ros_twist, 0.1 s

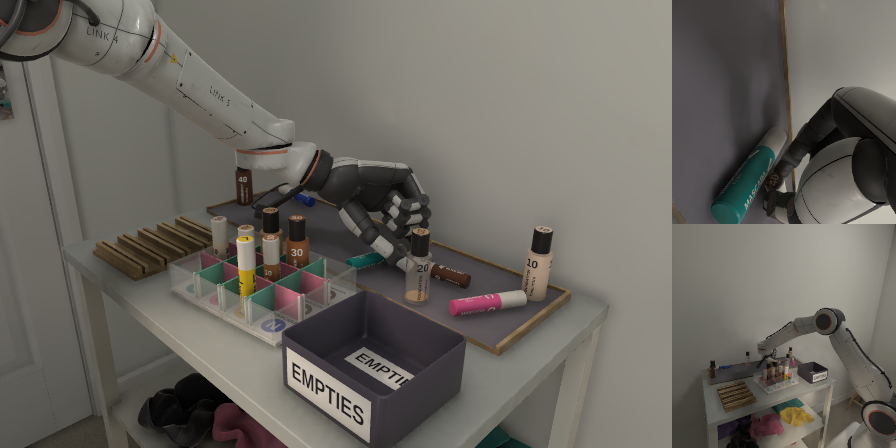R 779 -58 828, 2 -77 -64, 100 1 2, 5, tips 21 48 177, 22 86 178, 9 62 96, -14 58 85, -30 58 77. Base. Camera 115 -455 1200, 71 60 -38, 65 -76 1

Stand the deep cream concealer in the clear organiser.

twist: {linear: {x: 0.000, y: 0.000, z: 0.000}, angular: {x: 0.00, y: 0.00, z: 0.00}}
gripper: {position: 0.000}
thumb: {thumb_x: 0.000, thumb_y: 0.000, thumb_z: 0.000}
index: {index_x: 0.000, index_y: 0.000, index_z: 0.000}
middle: {middle_x: 0.000, middle_y: 0.000, middle_z: 0.000}
ring: {ring_x: 0.000, ring_y: 0.000, ring_z: 0.000}
little: {little_x: 0.000, little_y: 0.000, little_z: 0.000}
cmd_vel: {linear: {x: 0.000, y: 0.000}, angular: {z: 0.00}}
